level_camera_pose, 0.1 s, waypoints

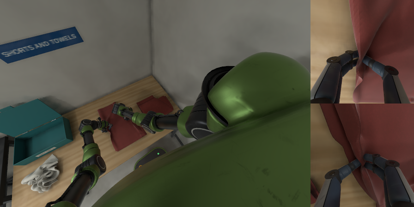R -252 943 384, -10 99 -7, -82 -12 -55, 4, tips 0 -10 142, 12 11 144, -12 11 144. L -425 941 272, 4 100 3, 85 -5 53, 0, tips 0 7 141, 12 -9 144, -12 -10 145. Base. Head -35 60. Camera 959, 0 87 50, 100 0 0
R437736346490599493418488445004t500500500i500500500m500500500 L394735318504600503585495553000t500500500i500500500m500500500 B500500500 E500500

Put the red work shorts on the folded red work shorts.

R436736346488599492418486445017t500492504i500506503m500506503 L394736318504600502585495553000t500482490i500518492m500519491 E505499
